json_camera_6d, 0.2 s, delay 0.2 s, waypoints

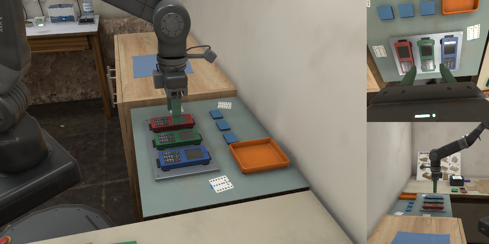R -24 -24 701, 1 84 55, 21 54 -82, 60. Camera 469, -1 -83 -55
{"arm": {"position": [-0.024, -0.024, 0.701], "rotation": [0.977, -0.122, 0.176, 0.214, 0.536, -0.817], "gripper": 0.060}}

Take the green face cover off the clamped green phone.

{"arm": {"position": [-0.023, -0.014, 0.709], "rotation": [0.977, -0.122, 0.176, 0.214, 0.536, -0.817], "gripper": 0.060}}
